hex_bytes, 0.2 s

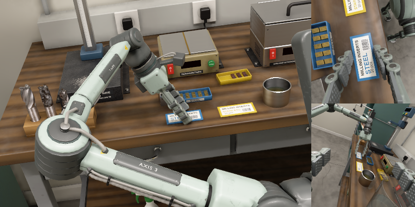R 434 407 748, -100 7 5, 3 -19 98, 116. L 5 605 813, 47 88 4, 8 0 -100, 44. Camera 627, -6 58 82, 99 11 0

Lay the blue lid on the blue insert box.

80080080080080080000083F7FF78B800800800B30
